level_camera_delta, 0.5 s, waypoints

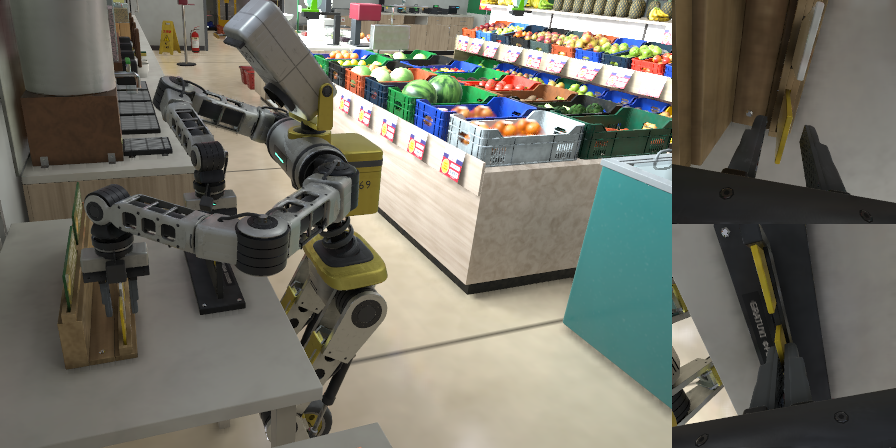R -259 574 1143, 0 100 0, -94 0 -35, 4. L -375 587 884, 0 100 0, 94 0 35, 34. Base. Camera 677, 2 41 91, 100 -5 0

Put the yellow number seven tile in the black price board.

R500508500501500499534 L500501500500501501500 B500500500
